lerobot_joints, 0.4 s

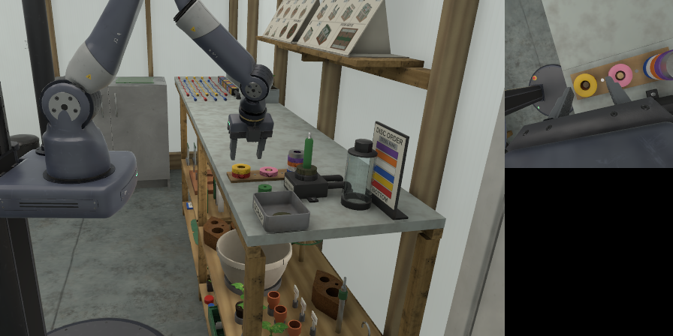R joints -4 38 95 28 53 65, 470 110 72, -7 37 -93, 98 19 0, 63. Torso joints 544. Base. Camera 414 -975 434, 6 94 -35, 100 -6 4
{"j1.pos": -3.7, "j2.pos": 38.4, "j3.pos": 95.0, "j4.pos": 27.7, "j5.pos": 52.8, "j6.pos": 64.7, "grip.pos": 57, "t1.pos": 543.6, "forward.pos": 0.0, "left.pos": 0.0, "turn_left.pos": 0.0}

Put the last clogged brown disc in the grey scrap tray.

{"j1.pos": -3.1, "j2.pos": 44.3, "j3.pos": 75.1, "j4.pos": 23.9, "j5.pos": 65.8, "j6.pos": 71.2, "grip.pos": 57, "t1.pos": 543.6, "forward.pos": 0.0, "left.pos": 0.1, "turn_left.pos": 0.0}
